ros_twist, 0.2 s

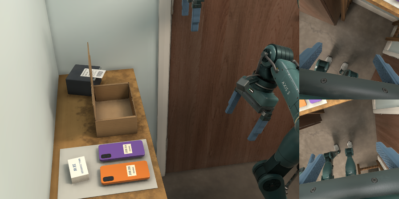R 484 -219 1149, 0 0 -100, 0 -100 0, 110. L 390 52 949, 31 3 -95, 19 -98 3, 110. Base. Camera 752 748 1571, -12 -80 -59, -99 15 0

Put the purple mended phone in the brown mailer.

right_twist: {linear: {x: 0.000, y: 0.000, z: 0.000}, angular: {x: 0.00, y: 0.00, z: 0.00}}
right_gripper: {position: 0.110}
left_twist: {linear: {x: -0.012, y: 0.009, z: -0.008}, angular: {x: 0.02, y: 0.05, z: 0.10}}
left_gripper: {position: 0.110}
cmd_vel: {linear: {x: 0.000, y: 0.000}, angular: {z: 0.00}}
